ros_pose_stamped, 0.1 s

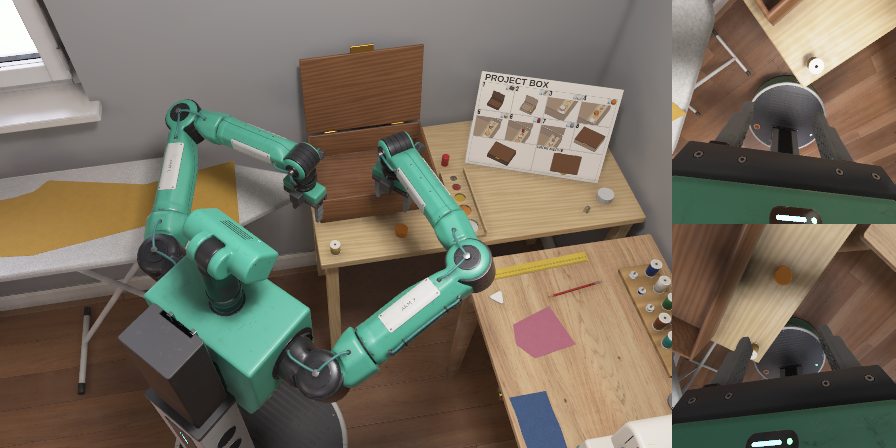R 611 -63 1013, 0 -1 -100, 0 -100 1, 79. L 447 107 1003, 1 0 -100, 1 -100 0, 70. Base. Camera -321 -631 2430, 44 37 -82, 61 -79 -3
right_pose: {position: {x: 0.6105, y: -0.0632, z: 1.0130}, orientation: {x: 1.000, y: -0.001, z: -0.001, w: 0.004}}
right_gripper: {position: 0.0789}
left_pose: {position: {x: 0.4468, y: 0.1072, z: 1.0027}, orientation: {x: 1.000, y: 0.005, z: 0.004, w: 0.001}}
left_gripper: {position: 0.0700}
base: {forward: 0.0000, left: 0.0000, turn_left: 0.000}

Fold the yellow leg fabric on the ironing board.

right_pose: {position: {x: 0.6116, y: -0.0083, z: 1.0091}, orientation: {x: 1.000, y: -0.001, z: -0.001, w: 0.004}}
right_gripper: {position: 0.0749}
left_pose: {position: {x: 0.4470, y: 0.1073, z: 1.0027}, orientation: {x: 1.000, y: 0.004, z: 0.004, w: 0.001}}
